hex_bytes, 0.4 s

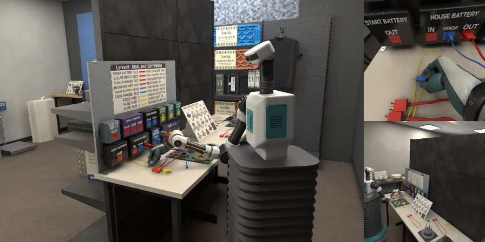R -197 586 1508, -38 78 -49, -71 9 70, 1, tips 14 35 124, 18 58 125, 6 44 72, -10 40 63, -21 39 57. Base. Camera 1453, 0 21 98, 100 2 0

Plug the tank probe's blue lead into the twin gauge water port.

8597F1791800800800FF78128077F88008008008018037C68027FF7C98008067DC800800800
